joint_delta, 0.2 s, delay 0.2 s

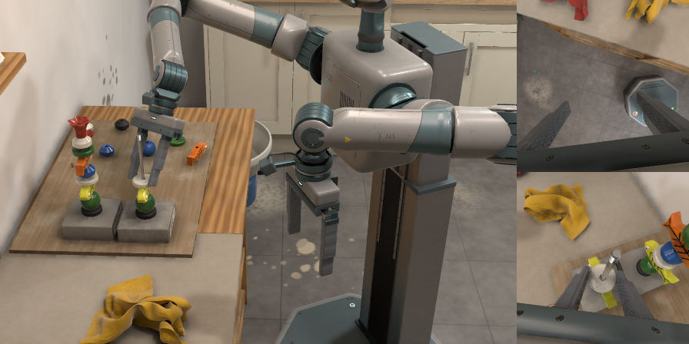R joints 113 35 -115 118 75 -49 54, 631 -75 1028, 43 31 -85, 60 -80 0, 52. L joints -10 115 21 114 117 -88 30, 444 478 1148, 0 0 -100, 0 -100 0, 128. Torso joints 702. Base. Camera 968 1493 2018, -32 -79 -52, -92 38 0

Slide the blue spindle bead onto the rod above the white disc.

R505511499515498497504520 B500500500
